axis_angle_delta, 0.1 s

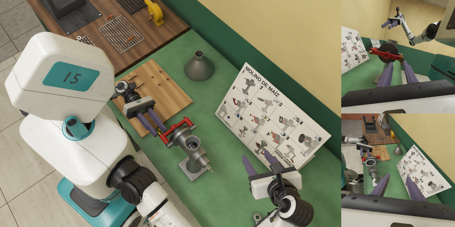R 341 -468 1156, 49 59 -64, 77 -64 0, 60. L 285 -96 982, -26 -97 0, -89 24 39, 36. Base. Camera -42 -536 2096, 33 36 -88, 62 -78 -9

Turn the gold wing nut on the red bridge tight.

left position: 0.0 0.0 -1.8; rotation: 0.29 0.96 0.00 6.2
base: 0.0 0.0 0.0
